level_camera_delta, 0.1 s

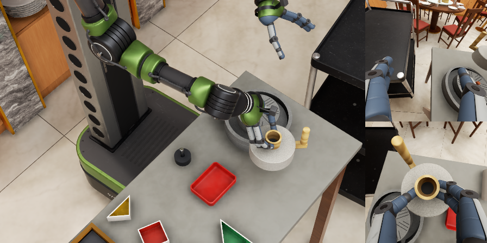R 154 1453 922, 47 85 -23, -44 0 -90, 33, tips 0 -24 144, 12 29 147, -12 24 146. L 251 1414 1241, 63 52 -57, -65 -3 -76, 126, tips 0 75 145, 12 -74 147, -12 -74 147. Base. Camera 1624, -5 83 56, 100 6 0

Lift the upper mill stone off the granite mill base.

R504535468500507499486t500536481i500466486m500471488 L499500501500500500500 B500500500
